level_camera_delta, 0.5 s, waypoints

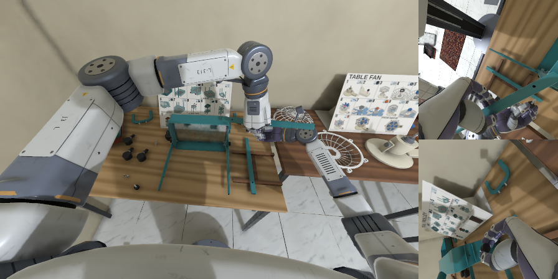R 189 461 462, -100 0 9, 7 71 70, 14, tips 16 32 125, 23 61 125, 6 61 125, -10 43 56, -22 42 51. L 171 335 369, 52 72 45, 18 -61 77, 16, tips 15 -29 124, 24 -59 126, 6 -61 125, -10 -43 56, -22 -42 51. Base. Head 5 49. Camera 618, 0 76 65, 100 0 0

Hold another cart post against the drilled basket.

R500500500500500500486t501512497i499494498m499495498r500500500l501499501 L489504502514537500485t501489497i499507498m500505498r500500500l500500500 E500500
